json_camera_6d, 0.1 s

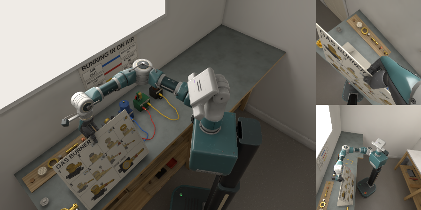R -296 166 1115, 48 81 34, -67 9 73, 0, tips 16 40 124, 21 53 126, 4 51 124, -13 48 121, -27 48 108. Base. Camera 1227, -3 -64 -77
{"arm": {"position": [-0.296, 0.166, 1.115], "rotation": [-0.564, 0.577, -0.590, -0.672, 0.094, 0.734], "gripper": 0.000, "thumb": [0.016, 0.040, 0.124], "index": [0.021, 0.053, 0.126], "middle": [0.004, 0.051, 0.124], "ring": [-0.013, 0.048, 0.121], "little": [-0.027, 0.048, 0.108]}, "base": [0.000, 0.000, 0.000]}

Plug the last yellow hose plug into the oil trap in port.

{"arm": {"position": [-0.296, 0.175, 1.124], "rotation": [-0.562, 0.578, -0.592, -0.673, 0.096, 0.733], "gripper": 0.000, "thumb": [0.019, 0.080, 0.100], "index": [0.019, 0.025, 0.112], "middle": [0.005, 0.043, 0.121], "ring": [-0.011, 0.043, 0.119], "little": [-0.028, 0.049, 0.109]}, "base": [0.000, 0.000, 0.000]}
